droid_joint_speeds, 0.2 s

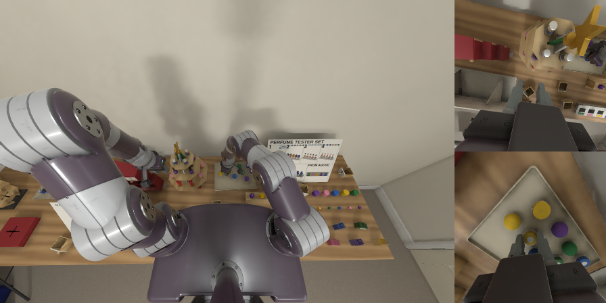R joints -26 66 35 60 0 19 -36, 439 -5 32, 1 1 -100, 88 -48 0, 28. L joints 27 -2 26 132 19 16 -44, 307 291 333, 17 -1 -98, 0 -100 1, 30. Torso joints 875. Base. Head 0 57. Camera 12 1 938, 54 0 -84, 0 -100 0

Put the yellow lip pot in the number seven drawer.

[0.00, 0.01, -0.01, -0.01, -0.02, 0.03, 0.02, 1.00, 0.00, 0.00, 0.00, 0.00, 0.00, 0.00, 0.00, 0.68, 0.000, 0.000, 0.000, 0.00, 0.00, 0.00]
